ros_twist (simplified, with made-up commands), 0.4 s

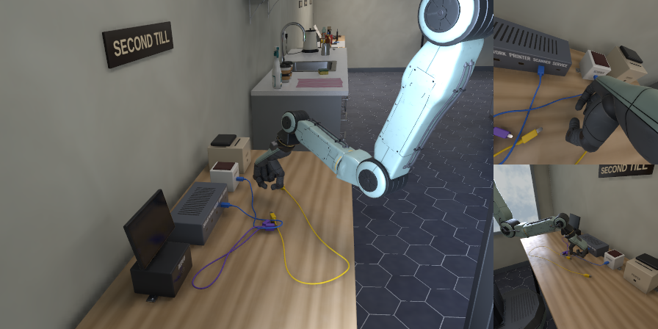R 535 -316 63, -11 16 -98, 86 -48 -17, 9, tips 22 36 129, 23 76 131, 8 52 90, -14 48 79. Base. Camera 228 865 668, 29 -88 -38, -96 -29 -5

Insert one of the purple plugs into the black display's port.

twist: {linear: {x: 0.005, y: 0.084, z: 0.002}, angular: {x: -0.11, y: -0.01, z: 1.16}}
gripper: {position: 0.009}
thumb: {thumb_x: 0.000, thumb_y: 0.000, thumb_z: 0.000}
index: {index_x: 0.000, index_y: 0.000, index_z: 0.000}
middle: {middle_x: 0.000, middle_y: 0.000, middle_z: 0.000}
ring: {ring_x: 0.000, ring_y: 0.000, ring_z: 0.000}
cmd_vel: {linear: {x: 0.000, y: 0.000}, angular: {z: 0.000}}
